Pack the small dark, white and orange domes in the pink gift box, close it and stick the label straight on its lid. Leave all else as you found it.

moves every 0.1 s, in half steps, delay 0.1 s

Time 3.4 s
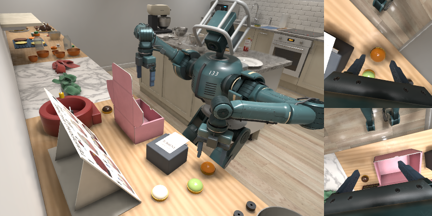C529 R485604493500600501557500418110e475560567 L550640397500600500590500456070e625587398

L499540499
L500534500500500500497
L500528500
L500522500500500500497
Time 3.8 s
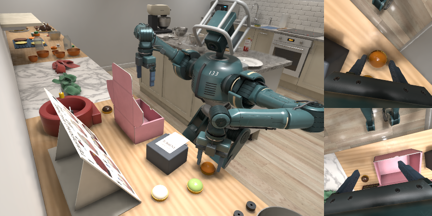C529 R485604493500600501557500418110e475560567 L550648397500600500590500456064e625589398

L500512500
L500504500500500500497
hold
L500500500500500500497
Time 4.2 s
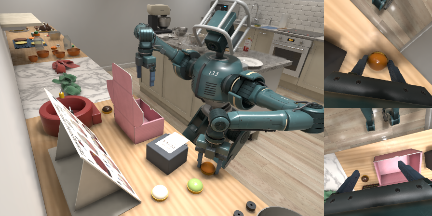C529 R485604493500600501557500418110e475560567 L550651397500600500590500456058e625590398

hold
L500500500500500500497
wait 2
R494502503499510499460 L500476500500498500500
R486502506499524499500 L497448503500496500500e501478504
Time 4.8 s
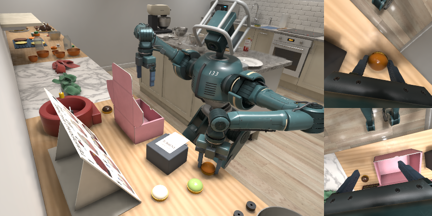C529 R485604493500600501557500418110e475560567 L550651397500600500590500456055e625590398

R479504510499536496500 L487420513500490500500
R474504511497544494500 L476406527500480500500
R470506512496550496500 L459406543500474500500
R469506514496554496500 L441414560500470500500
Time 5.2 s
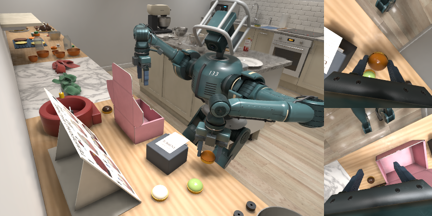C529 R481605495503600499535498406082e475561570 L547636399500600500593500464055e622584398

R466506514497554494500e503500525 L431428573500468500500e423432513
R465506512497554494500 L424442580501466499500e416432520
R464504515496552496500 L420454581501466499500e411438526
R464506515496554496500 L417462584501464501500e406446533
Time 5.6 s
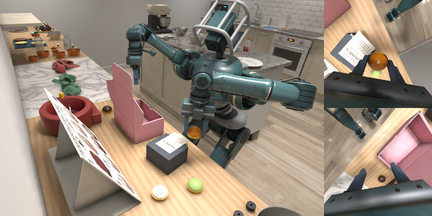C529 R474606497505600495496495400070e475562575 L533620414500600500599500487055e607570401

R462508515497554494500 L413478585501460501500e405452540
R460508514497554494500 L411492587501458501500e402462546
R459506515496552496500 L411512584500456500500e401474550
R457508517496552496500 L412526581500456500500e403484553
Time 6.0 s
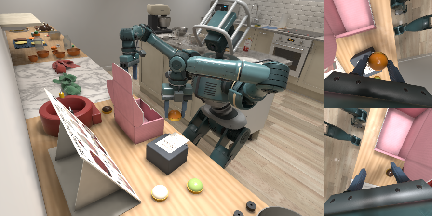C529 R465608500506599490457494410070e475563580 L514614432500600500599500515055e586560409

R455510517497554494500 L417536573501456501500e409494553
R453512515497554494500 L424540566501456501500
R452516514496552496500 L442536552501464501500
R452522514497554494500 L457526536501474501500
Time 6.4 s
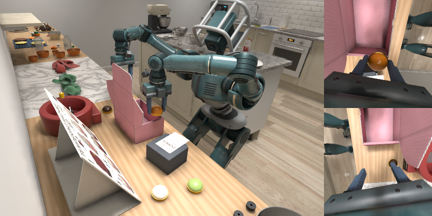C529 R456610504505599486425494434070e475565584 L497621448500600500589500546055e566558421

R449526511497554494500 L476514518
R448532507499554496500e496508501 L491504506500496500500
R451544498497554497500e494506494
R455556488496552496500e490510487
